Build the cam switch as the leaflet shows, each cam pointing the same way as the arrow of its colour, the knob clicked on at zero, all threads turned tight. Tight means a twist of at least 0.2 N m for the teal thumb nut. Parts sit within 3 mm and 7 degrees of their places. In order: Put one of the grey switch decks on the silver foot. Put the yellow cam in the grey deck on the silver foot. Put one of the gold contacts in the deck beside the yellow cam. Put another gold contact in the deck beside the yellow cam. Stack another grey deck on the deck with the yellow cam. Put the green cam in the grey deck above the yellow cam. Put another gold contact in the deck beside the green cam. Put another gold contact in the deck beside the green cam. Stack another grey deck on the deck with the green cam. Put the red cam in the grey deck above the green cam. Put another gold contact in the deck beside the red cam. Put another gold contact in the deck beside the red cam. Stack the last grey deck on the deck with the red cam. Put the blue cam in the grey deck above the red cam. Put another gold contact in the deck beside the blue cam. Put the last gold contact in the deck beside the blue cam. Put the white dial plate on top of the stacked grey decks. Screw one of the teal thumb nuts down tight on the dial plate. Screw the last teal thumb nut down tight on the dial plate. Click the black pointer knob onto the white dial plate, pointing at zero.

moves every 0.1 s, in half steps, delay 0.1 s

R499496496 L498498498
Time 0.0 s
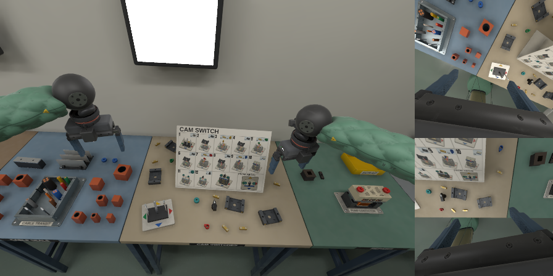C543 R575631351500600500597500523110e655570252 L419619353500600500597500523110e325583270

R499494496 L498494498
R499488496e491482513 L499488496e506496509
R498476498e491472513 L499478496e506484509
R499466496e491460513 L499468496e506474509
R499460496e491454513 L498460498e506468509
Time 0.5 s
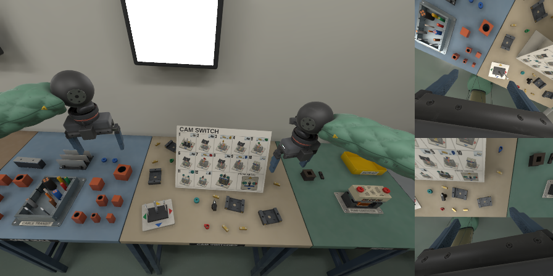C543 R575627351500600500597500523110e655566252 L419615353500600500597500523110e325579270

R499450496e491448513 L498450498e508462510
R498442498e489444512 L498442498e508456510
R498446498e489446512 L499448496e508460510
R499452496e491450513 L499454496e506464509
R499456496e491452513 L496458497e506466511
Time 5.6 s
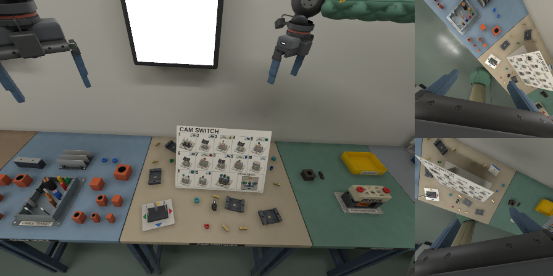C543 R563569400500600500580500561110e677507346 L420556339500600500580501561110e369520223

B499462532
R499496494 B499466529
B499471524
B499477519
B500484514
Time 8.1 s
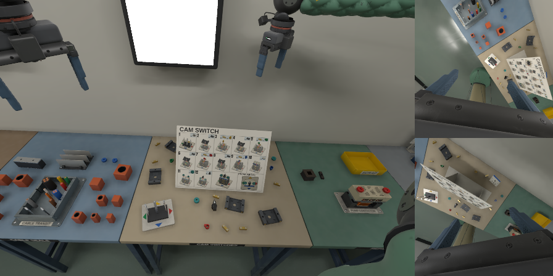C543 R558571414500600500574500567110e679510370 L421556334500600500571500570110e384520214

R521512498500510500500e500500500
R523514496498510500500e500502500
R525516497500510500500e502502498
R527520497500510500500
R527520497500512500500
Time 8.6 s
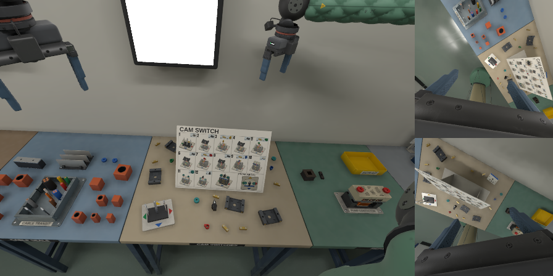C543 R564576414500600500580500560110e683514368 L421556334500600500571500570110e384520214

R525522495500512500500
R526524493500512500500e506510499
R526526493500514500500e506510499
R524530491498514500500e508518502
R523532488498514500500e507528505
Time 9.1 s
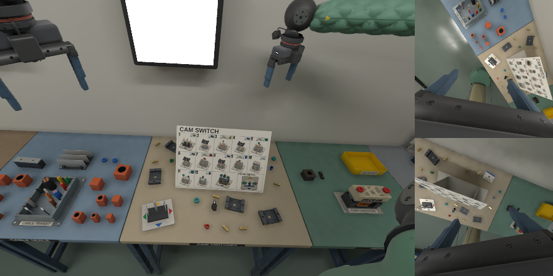C543 R570583414499600499586501551110e689520365 L421556334500600500571500570110e384520214

R523534488498514500500e509536506
R521534488498512502500e507538507
R517538487498512502500e508546510
R513538484498514500500e507552514
R510540482498514500500e505560517
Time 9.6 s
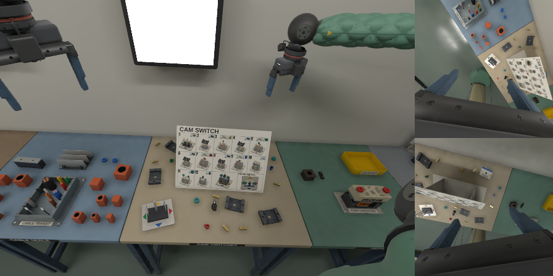C543 R575593412498600497592503540110e693526364 L421556334500600500571500570110e384520214

R506540481498512500500e505562517
R502542478498510502500e502570519
R499542475498510502500e502572519
R497540475498512502500e498572520
R493540474498512500500e493570523
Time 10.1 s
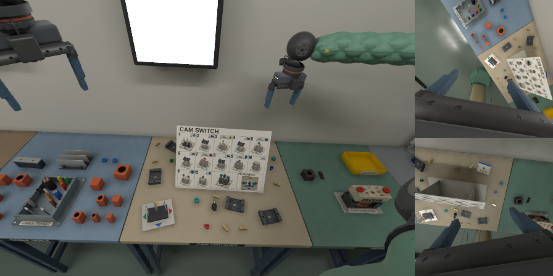C543 R576604407497600495595504530110e696537364 L421556334500600500571500570110e384520214

R489540473498510500500e491570525
R485540473498508502500e487564524
R481538472498508502500e487562524
R480538469498508500500e482562527
R478532469498508500500e480554527
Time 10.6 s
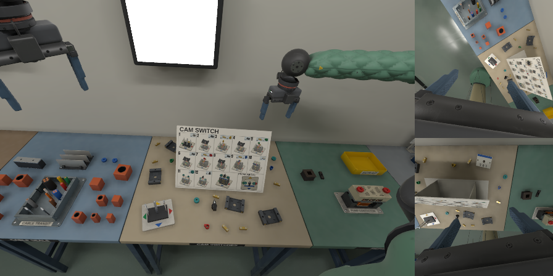C543 R572616401496600493598506521110e695549368 L421556334500600500571500570110e384520214

R476532469498506500500e478550528
R476530469498506500500e476546528
R472530466500506500500e474544529
R472528466500506500500e472542529 L501498496
R472524466500504500500
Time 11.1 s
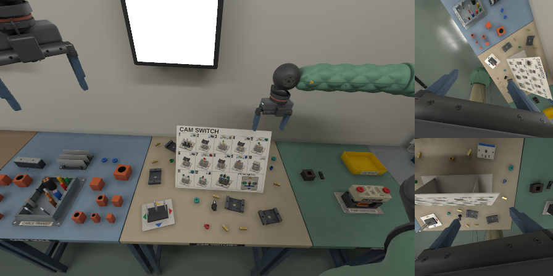C543 R565625393496600492599505515110e691558372 L421556334500600500571500570110e384520214

R474522468500504500500
R474520468
R474518468500502498500e466530528 Le503504515
R474516468502502498500e466524530
R470516466502504498500e461522533
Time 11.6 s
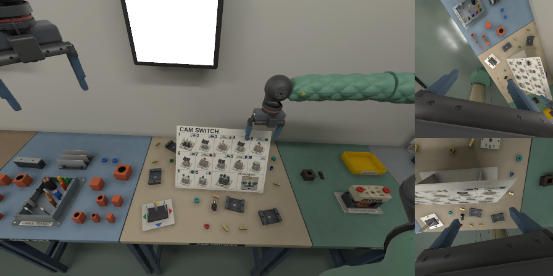C543 R559630387496600492599505513110e686563377 L421556335500600500571500570110e384520214

R465518460e456522536
R467516461502502498500e454518536
R474512468504502499500e462512529
R481510474502502498500e467510524
R482508476502502498500e467510524
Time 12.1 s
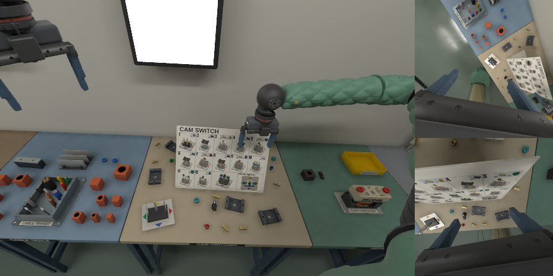C543 R552635379497600494599504511110e679566382 L421556335500600500571500570110e384520214

R484506476502502498500e467504524
R486504477502502498500e469500522
R487502481504500499500
R487502481504500499500
R489502482e474502517
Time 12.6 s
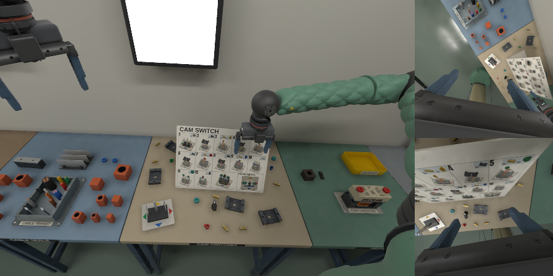C543 R548637375498600497600502510110e673567386 L421556334500600500571500570110e384520214

R491502484502502498500e476496518
R493500486e476496516
R494500487502500498500e475498515
R494500489e479496514
R496500491502500500500
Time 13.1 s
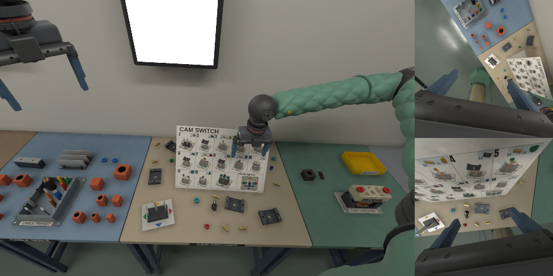C543 R546638371500600499600500509110e669565389 L421556334500600500571500570110e384520214

R496498491
R498498491502500498500
R497498493
R499498494
hold
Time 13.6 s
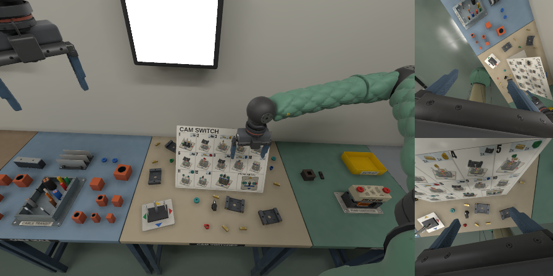C543 R545639370500600500600500509110e668565390 L421556334500600500571500570110e384520214

hold
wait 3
R499494494
hold
hold
hold
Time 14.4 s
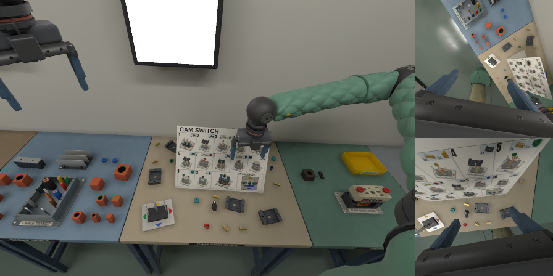C543 R545638370500600500600500509110e668565390 L421556334500600500571500570110e384520214

R500510492500504500500
R499526485500506500496
R495554475500510500500
R492578466500514500497e459524520
R491604455500518500500e452534525
